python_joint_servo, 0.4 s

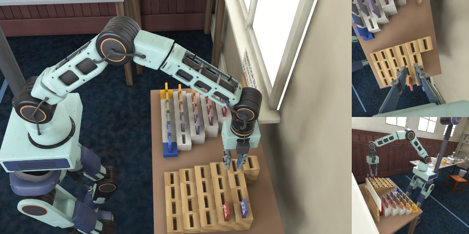R joints 7 43 -12 75 10 63 -111, 606 -147 195, 1 1 -100, 100 0 1, 26. Torso joints 389. Base. Camera 383 -730 1153, 4 63 -78, 100 -7 0
arm.servo_j([0.130, 0.748, -0.205, 1.313, 0.168, 1.095, -1.929])
arm.gripper.move(0.026)
torso.move(0.389)
base.move(0.000, 0.000, 0.000)

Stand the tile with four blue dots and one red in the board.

arm.servo_j([0.292, 0.902, -0.189, 1.040, 0.169, 1.212, -2.040])
